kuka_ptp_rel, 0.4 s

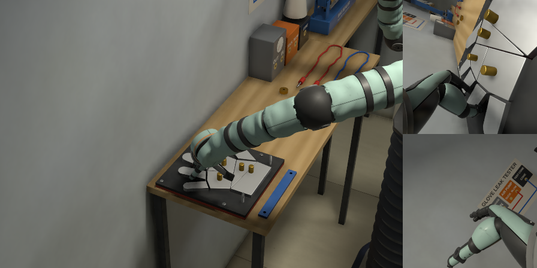R joints 44 15 -14 138 26 -91 149, 480 -72 482, 59 79 17, 81 -59 -5, 81, tips 13 -10 103, 18 89 104, 3 89 105. L joints 71 61 -107 53 -9 39 36, 597 398 29, 42 12 -90, -28 96 0, 17, tips 12 -18 105, 12 -58 106, 5 -37 63. Torso joints 280. Base. Camera -44 1471 1096, 40 -69 -60, -87 -49 -2

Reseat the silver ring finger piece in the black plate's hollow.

R: PTP_REL {A1 -0.01, A2 0.00, A3 0.01, A4 0.05, A5 0.02, A6 -0.04, A7 0.01}
L: PTP_REL {A1 0.01, A2 0.06, A3 0.00, A4 0.11, A5 0.01, A6 -0.07, A7 0.01}
L: GRIP(0.7)
L: SET_thumb({thumb_x 0.6, thumb_y -4.2, thumb_z -1.0})
L: SET_index({index_x 1.1, index_y 4.5, index_z -1.2})
L: SET_middle({middle_x 0.1, middle_y -0.1, middle_z -4.9})
